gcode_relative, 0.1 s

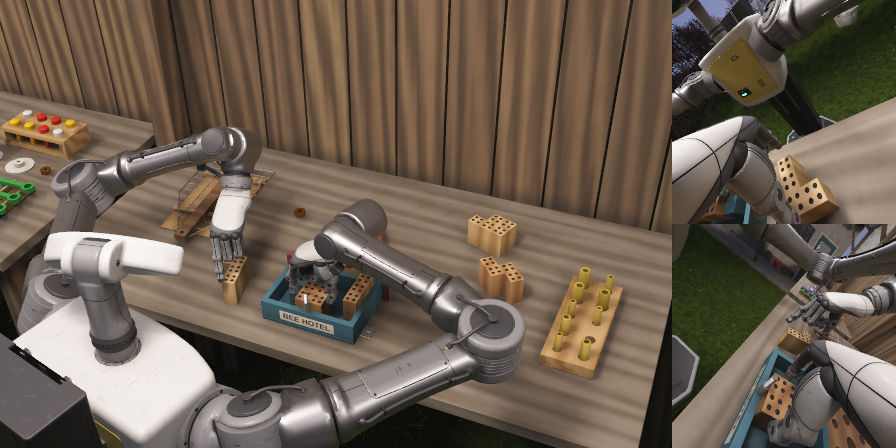R 512 15 69, 2 0 -100, -14 99 0, 38, tips 13 14 134, 17 87 136, 7 48 68, -11 46 61. L 483 216 90, 0 0 -100, 88 47 0, 70, tips 9 8 134, 16 -110 135, 7 -47 80, -11 -43 71. Base. Camera -431 -839 1188, 62 51 -60, 61 -79 -4

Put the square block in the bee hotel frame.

T1 G91 G1 X0.2 Y-0.2 Z4.5 A0.0 B0.0 C0.0 S42.1
T1 M100 (thumb) -0.5 -4.1 0.0
T1 M100 (index) -0.1 3.8 0.0
T1 M100 (middle) 0.0 -0.2 2.1
T1 M100 (ring) 0.0 0.0 1.6
T2 G91 G1 X0.0 Y0.0 Z0.0 A0.0 B0.0 C0.0 S70.5
